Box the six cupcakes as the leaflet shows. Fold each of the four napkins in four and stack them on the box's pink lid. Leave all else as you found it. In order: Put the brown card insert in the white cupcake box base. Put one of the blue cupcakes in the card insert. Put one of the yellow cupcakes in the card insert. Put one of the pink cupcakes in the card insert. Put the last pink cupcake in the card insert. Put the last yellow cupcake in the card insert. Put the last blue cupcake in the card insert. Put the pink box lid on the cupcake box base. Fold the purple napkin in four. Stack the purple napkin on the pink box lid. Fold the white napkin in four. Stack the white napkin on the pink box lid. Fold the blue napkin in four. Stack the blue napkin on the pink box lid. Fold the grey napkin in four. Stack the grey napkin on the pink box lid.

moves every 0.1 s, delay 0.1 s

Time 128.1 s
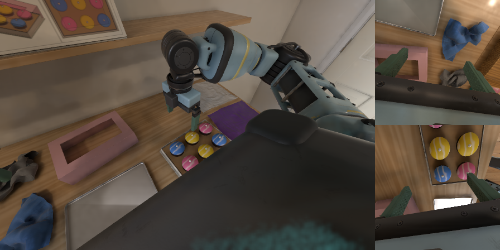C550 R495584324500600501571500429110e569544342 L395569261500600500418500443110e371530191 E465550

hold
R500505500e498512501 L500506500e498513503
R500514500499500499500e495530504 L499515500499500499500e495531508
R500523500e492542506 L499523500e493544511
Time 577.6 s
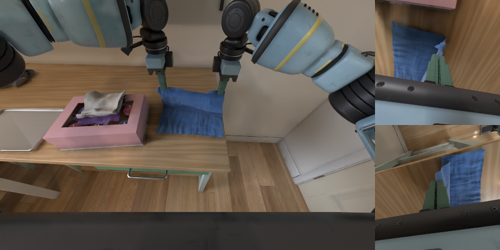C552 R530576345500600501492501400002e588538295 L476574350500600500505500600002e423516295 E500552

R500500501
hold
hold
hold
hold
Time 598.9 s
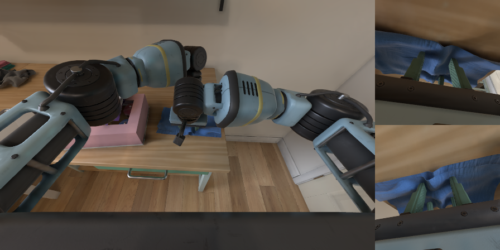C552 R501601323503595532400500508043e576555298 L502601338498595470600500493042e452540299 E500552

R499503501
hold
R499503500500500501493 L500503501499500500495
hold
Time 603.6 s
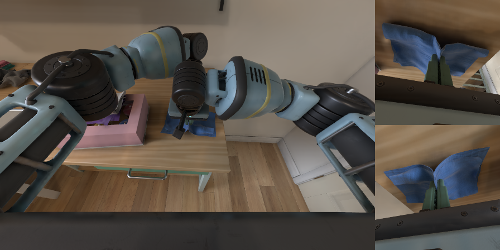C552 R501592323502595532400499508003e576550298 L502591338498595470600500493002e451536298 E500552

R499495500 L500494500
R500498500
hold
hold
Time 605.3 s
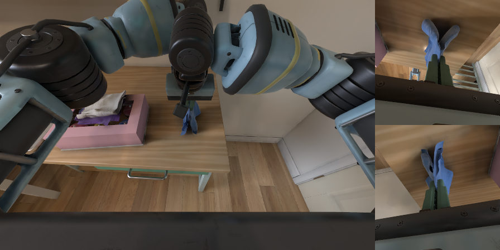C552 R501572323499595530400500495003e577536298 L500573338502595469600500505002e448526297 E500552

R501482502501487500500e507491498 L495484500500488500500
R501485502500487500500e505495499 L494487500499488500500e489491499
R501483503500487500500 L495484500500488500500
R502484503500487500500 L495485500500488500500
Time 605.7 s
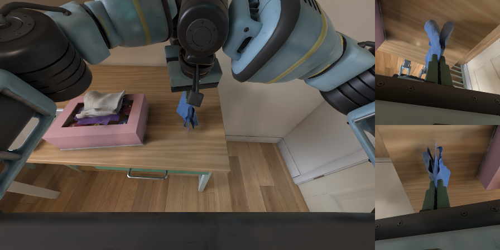C552 R502565323493595529403500476003e580532297 L498566338507595470597500523002e443521297 E500552

R502487502500487500500 L495488500499489500500
R501489502500486500500 L495490500500489500500
R501490503501486500500 L496490500500489500500
R501491503500487500500 L496490500500488500500
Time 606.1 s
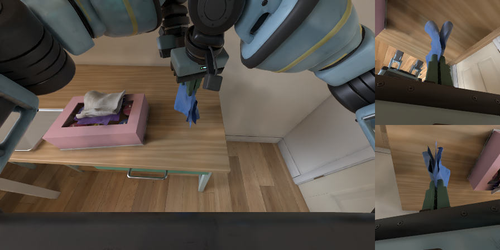C552 R502559325487595527410500456003e582531296 L496560338512595472592500539002e438518296 E500552

R501491503500487500500 L497491499500487500500
R501490504500487500500 L496491500500487500500
R501491504500487500500 L496491500499487500500
R502491504500487500500 L496490500499487500500e490492497
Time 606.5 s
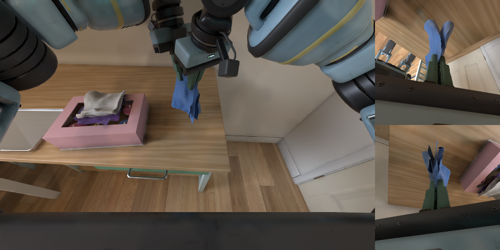C552 R503555326481595524421500439003e583531296 L494556338518595475583500556002e432516296 E500552

R502491505500487500500 L497490500500487500500e490489496
R501491505501486500500 L496491500500487500500
R500492505501487500500 L496492500500488500500
R501492505500487500500 L496491500500487500500
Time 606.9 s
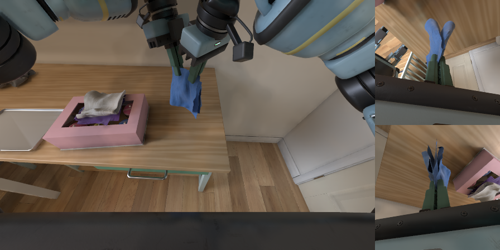C552 R503551328477595520435500424003e583530296 L493552338522595478570500572002e428513294 E500552

R501492505500487500500 L497491500500487500500
R501492506500487500500 L498491500500487500500
R501492506500488500500 L498492500500487500500
R501493506500488500500 L498492501500487500500
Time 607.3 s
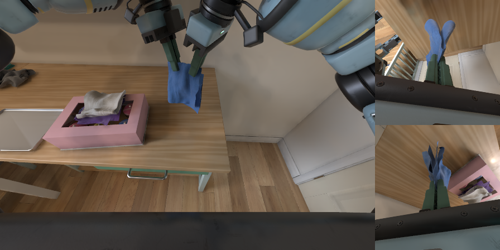C552 R504548331473595515451500413003e582529296 L491549337526595484554500584002e423510293 E500552

R500493506500488500500 L497492501499487500500
R500493507500488500500 L498492501499487500500e494490494
R500493507501488500500 L498493501500487500500
R500494507501488500500 L498493501500486501500
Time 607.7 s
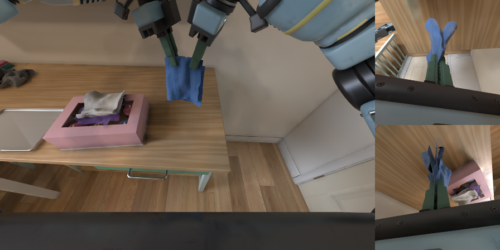C552 R504545334471595509468499405003e580528297 L490545338529595489536500593002e421507290 E500552

R500494507500488500500 L498493501500486500500
R500494507500488500500 L498493501500487500500
R500494507500489500500 L498493501500487500500
R501494507500489500500 L498493502500487500500
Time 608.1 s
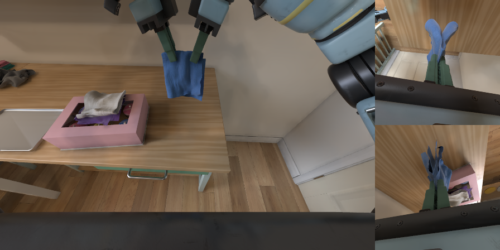C552 R504542337470595504486500401003e576527297 L490542338531595495516500599002e418504289 E500552

R501494506500489500500 L498493501500488500500
R500495505501491500500e495492499 L499494501500490500500
R500497503501494500500 L499496501500493500500
R500498502500496500500 L500498500500496500500
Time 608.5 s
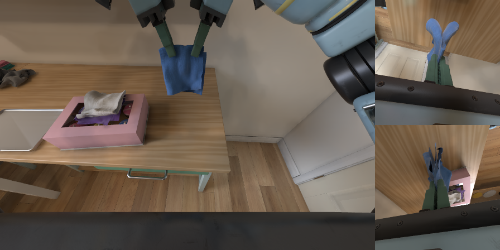C552 R504539339469595500500500400003e573524297 L489539339531595500499500600002e417502287 E500552

L500499500500498500500
R500500501
hold
hold
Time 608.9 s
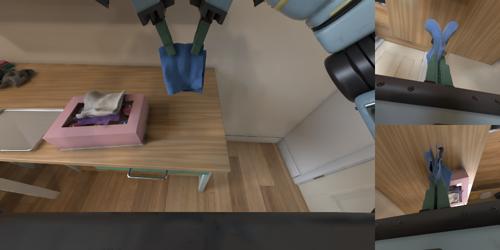C552 R504539340469595499503500400003e573524297 L489539339531595501497500600002e417502287 E500552

hold
hold
hold
hold
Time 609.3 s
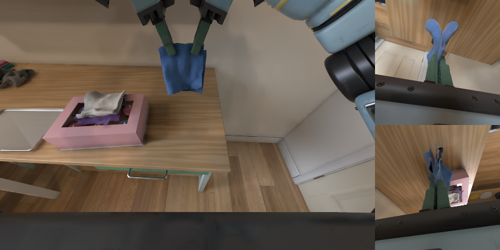C552 R504539340469595499503500400003e573524297 L489539339531595501497500600002e417502287 E500552

hold
B500501500
B500504500
B500509500
B500514500
B500518500
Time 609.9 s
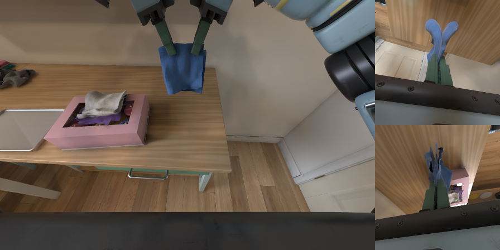C552 R504539340469595499503500400003e571524297 L489539339531595501497500600002e415502287 E500552

B500521500
B500525500
B500528500
B500530500
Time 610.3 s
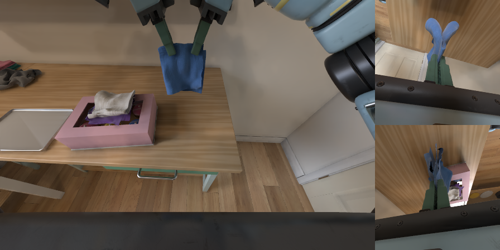C552 R504539340469595499503500400003e571524297 L489539339531595501497500600002e415502287 E500552

B500533500
B500535500
B500536500
B500537500
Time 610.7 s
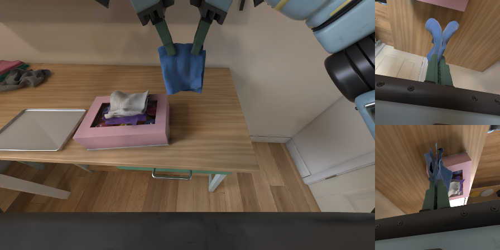C552 R504539340469595499503500400003e571524297 L489539339531595501497500600002e414502287 E500552

B500538500
B500537500
B500537500
B500536500
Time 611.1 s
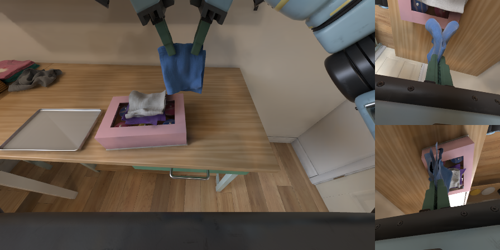C552 R504539340469595499503500400003e571524297 L489539339531595501497500600002e415502287 E500552

B500534500
B500532501
B500530500
B500527500
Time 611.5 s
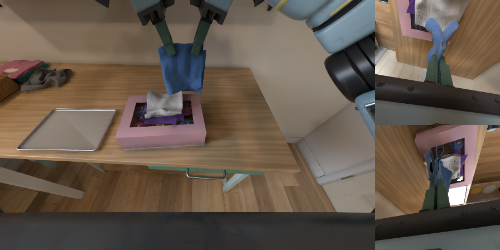C552 R504539340469595499503500400003e571524297 L489539339531595501497500600002e415502287 E500552

B500523500
B500520500
B500516500
B500512500
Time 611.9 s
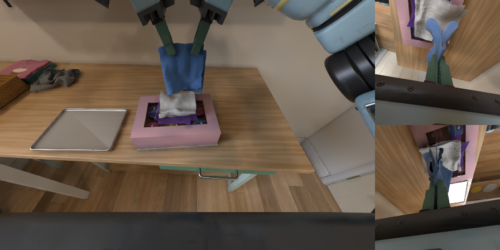C552 R504539340469595499503500400003e572524297 L489539339531595501497500600002e416502287 E500552

B500508500
B500504500
hold
hold
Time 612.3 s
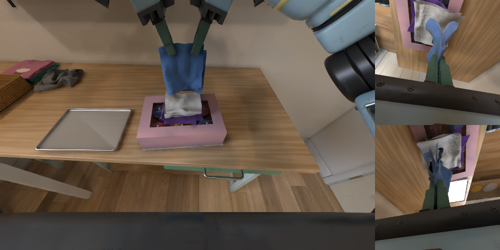C552 R504539340469595499503500400003e573524297 L489539339531595501497500600002e417502287 E500552

hold
hold
R499500501501500500500 L499500501501500500500
R500500502502500500500 L500500502502500500500
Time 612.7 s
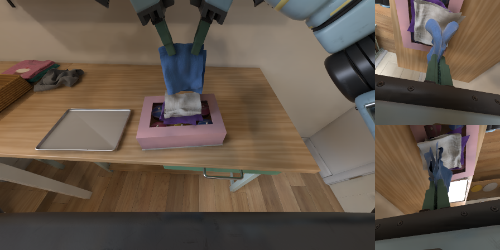C552 R504539340469595499503500400003e573524297 L489539339531595501497500600002e416502287 E500552

R500500503505500500500 L500499503505500500500
R500499504507500500500 L500499505507500500500
R499499506508500500500 L499499506508500500500
R499499507509500500500 L499500507509500500500
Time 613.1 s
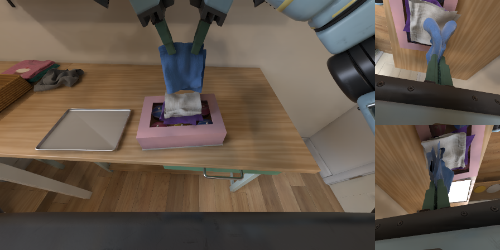C552 R504539341469595507503508400003e575524297 L489539341531595509497492600002e415501286 E500552

R499499507510500500500 L499500507510500500500
R500499507510500500500 L499499507510499500500
R500499507510500500500 L499499507510499500500
R499499506510500500500 L499499508510500500500
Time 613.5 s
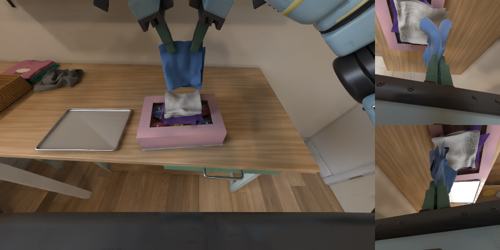C552 R504539344469593520503522403003e578525296 L488539344531592523497477597002e411500284 E500552

R499499506510500500500 L499498508510500500500
R499499507510500500500 L499498507510500500500
R500499507510500500500 L499499507510500500500e493503499
R500499507510500500500 L499499507510500500500e493504500
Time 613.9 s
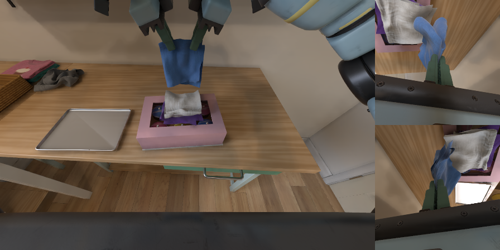C552 R503538347469589534503537407003e580526296 L488538347531588536497463593002e408500283 E500552

R499499506509500500500 L499499507509500500500
R499498505507500500500 L500499506507500500500
R500499503505500500500 L500499503505500500500
R500499502504500500500 L500499502503500500500
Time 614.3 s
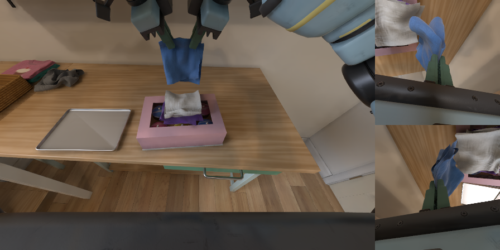C552 R503538350470584545503548412003e582526296 L488538349531583546497452588002e406501282 E500552

hold
L500500501501500500500
L500500500
hold
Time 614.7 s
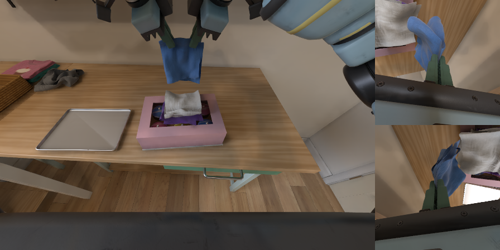C552 R503538350469583547503550414003e583526295 L488538350531582548497450587002e406500282 E500552

hold
hold
hold
hold
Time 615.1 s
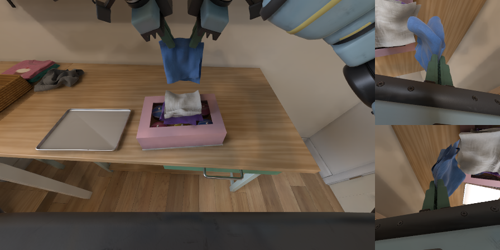C552 R503538350470583547503550414003e583526295 L488538350531582548497450587002e406500282 E500552

hold
hold
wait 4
R500501500 L500501500
R500503501 L500503501
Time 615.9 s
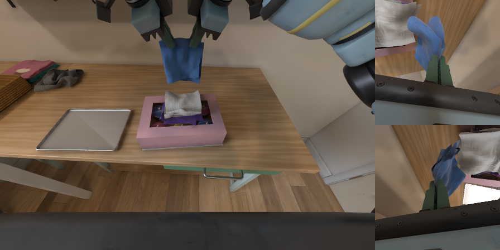C552 R503538350469583547503550414003e583526295 L488538350531582548497450587002e406501282 E500552

R500506501 L499506501
R500509501 L499509501
R500511501 L500510501
R500512502501500500500 L500511502501499500500
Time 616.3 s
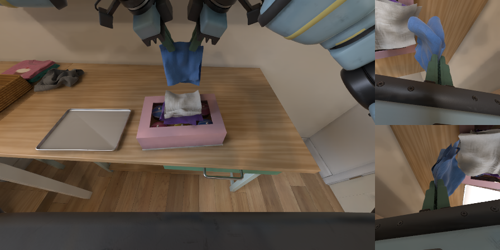C552 R503541350469583547503550414003e583529296 L488541350531582548497450587002e406502283 E500552

R500512501 L500512501
R500511499e505503499 L500512499501500500500
R500511497501500500500 L499512497
R500511495 L499511495501500500500
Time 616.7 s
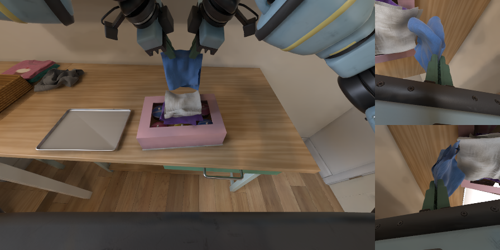C552 R503547350469582548503551414003e585531296 L487547350531581549497449586002e404504284 E500552

R500511494501501500500 L500509494502500500500e497498497
R500508492502500500500 L500508492
R500507491 L500507491501500500500
R500507491501500500500 L500507491502500500500
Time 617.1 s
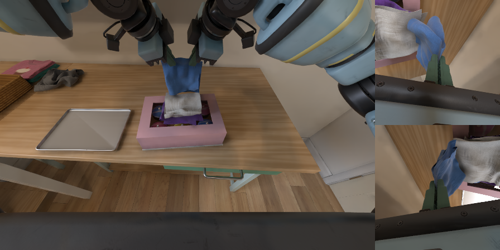C552 R503550347469581550503553415003e588533295 L487550346531580551497447585002e402503282 E500552

R500508491501501500500 L500507491
R500508490501500500500 L500508491501500500500
R500507491502500500500 L500508491501500500500
R500507491 L500507491502500500500
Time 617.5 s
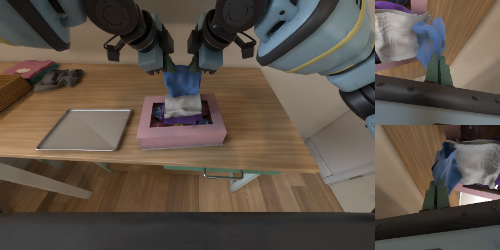C552 R503554342470580552502555417003e590535295 L487554342531579553497445583002e401504282 E500552

R500508491501500500500 L500507491
R500508491 L500507491501500500500
R500508491501500500500 L500508492
R500508491 L500508492501500500500
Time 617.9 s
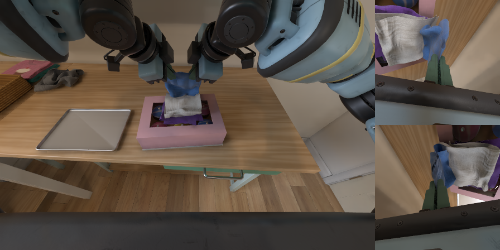C552 R503557339469579553502556417003e591538294 L487557338532578554497444583002e399504281 E500552

R500508491501500500500 L500508491e499498498
R500508491 L500509491501500500500
R500508491 L501508491
R500508492501500500500 L500508492501500500500
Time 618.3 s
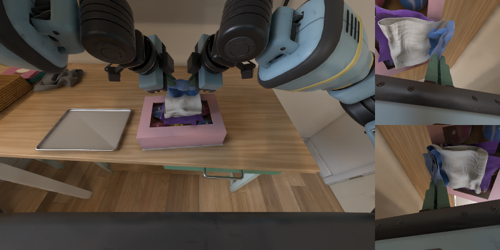C552 R503561335469579554502557418003e593540294 L487561334532577555497443582002e399504281 E500552

R500508492 L500508492
R500509491501500500500 L500508492501500500500
R500509491501500500500 L500508491
R500509492 L500509491501500500500
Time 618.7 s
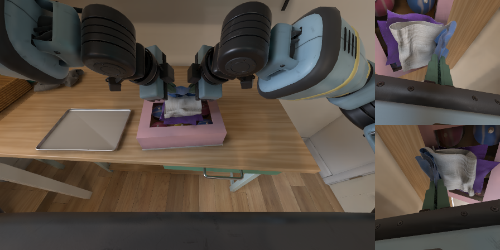C552 R503564331469578555502559419003e594542293 L487564330532576556497442581002e398505281 E500552

R500508492501500500500e502501499 L501509492502500500500
R500508492502500500500e502502499 L501509492
R501508492502500500500e502504499 L500508492502500501500
R501509492e502505499 L500508492
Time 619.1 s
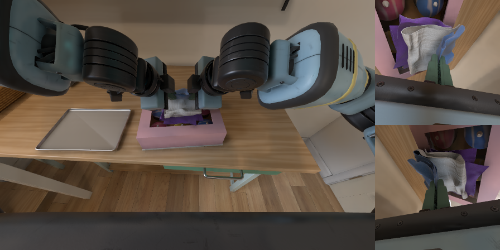C552 R503568327469576557502560420003e595543293 L487568326531575558497439579002e398506281 E500552

R500509492501500500500e502503499 L501509492501500500500
R500508492502500500500 L501509492501500499500
R500508492 L500508493502500500500
R500507494501500500500 L499506494
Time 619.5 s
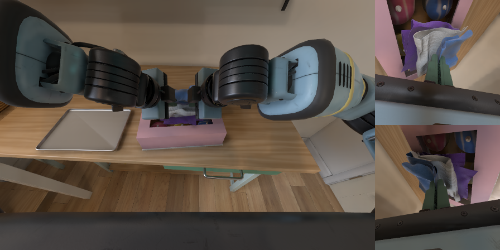C552 R503572324469575558502562421003e596545292 L488572323532574560497438578002e398508282 E500552

R500505496 L500505496
R500503498 L500503498
R500501499
L500500500501500500500
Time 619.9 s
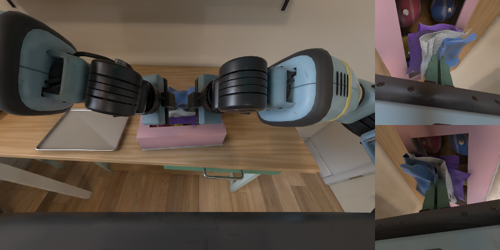C552 R503573323469575559502562422003e596546292 L488573322531574560497438578002e398508283 E500552

hold
R500500500501500500500
hold
hold
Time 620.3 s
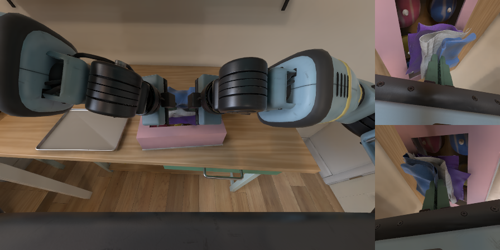C552 R503573323469574559502563422003e596546292 L488573322531573560497437578002e398509283 E500552

R500499499500500500523 L500499499500500500524
R500497498 L500497498e501495498
R500496496 L500496497e501494497
R500495495 L500496495
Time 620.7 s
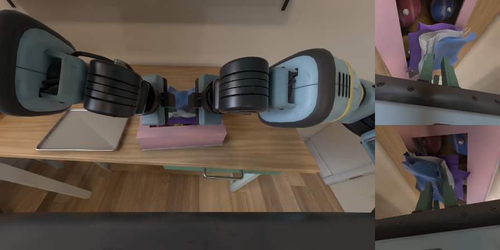C552 R503572322469574559502563422026e596545292 L488572321531573560497437578026e398507282 E500552

R500496494 L500497494
R500498494 L500497493
R500500493 L500499493
R500499493 L500499493
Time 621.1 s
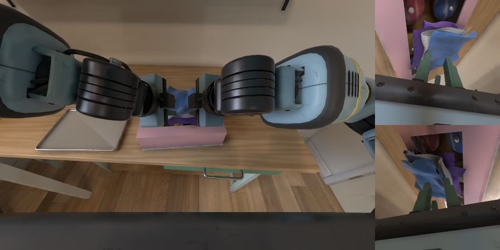C552 R503571319469574559502563422026e596545292 L488571318531573560497437578026e398506281 E500552

R499498493 L500499493
R499498493 L500498493
R500498493 L500497494
R501497494 L500496494
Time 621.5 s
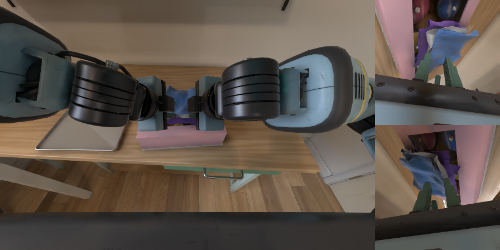C552 R503570316469574560502563422026e595544293 L488570315531573560497437578026e398505281 E500552

R500496495 L500496494
R500495495 L500495495e498502500
R500495495 L500495495e497505501
R500495495 L500496495e498504501
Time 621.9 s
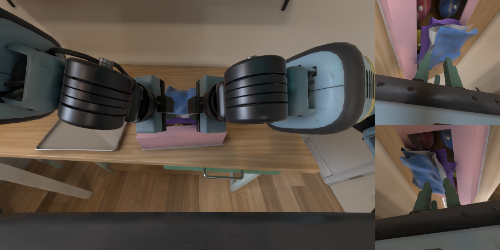C552 R503568314469574559502563422026e595543293 L488568313531573560497437578026e397505280 E500552

R500495495 L500496495e499501500
R500495495 L500494495
R500495495 L500495495
R500495495 L500495495
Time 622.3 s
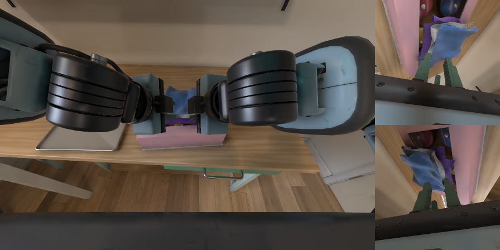C552 R503566311469574559502563422026e594541293 L488566311531573560497437578026e396505280 E500552

R500496496 L500496496
R499497497 L500497497
hold
hold
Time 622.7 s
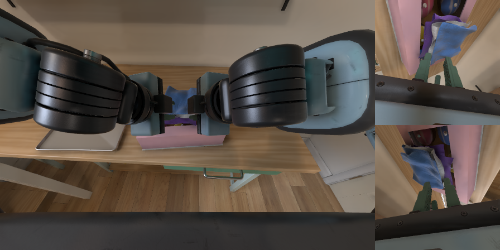C552 R503564310469574559502563422026e593540293 L488565310531573560497437578026e396504279 E500552

hold
R501499500499500500500 L498498501498499500500
R502498499498500499500 L496496501497497499500e496505500
R503495499497500499500 L493494502495495499500e493509501
R504494499495500500500 L489492503492493499500e493506498
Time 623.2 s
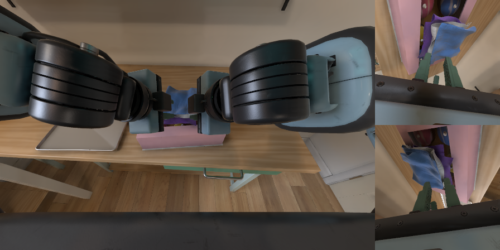C552 R504564310470576558503561421026e594539293 L486563310530575559495440579026e395506279 E500552

R506493499494500500500 L486489504490491499500e492498493
R507491499493499500525 L485487504490490499524e493496492
R507490499493500500500 L485487504489490499500e493502496
R507491499493500500500 L484489505489489499500e493508500
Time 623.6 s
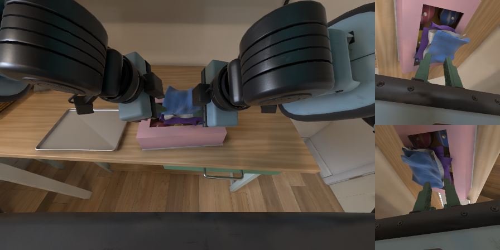C552 R506560309470581550503554416034e596537292 L480558312523583551482452586034e391506277 E500552

R507491499493500500500 L483491505489489499500
R507491499493500500500 L484493505489490499500
R507492498493500500500 L485494506491489498500
R507493498494500500500 L485497507494487498500
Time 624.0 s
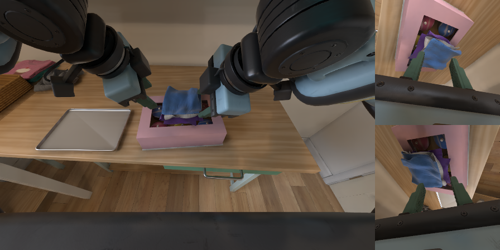C552 R509556309470586541503544410051e598536291 L473555314517590540467467588050e389508276 E500552

R507494499494500500500 L485499507496486498500
R506494499494500500500 L485500507496485497500
R507495499495500500500 L486501508497485497500
R507496499495500500500 L485503508497485497500
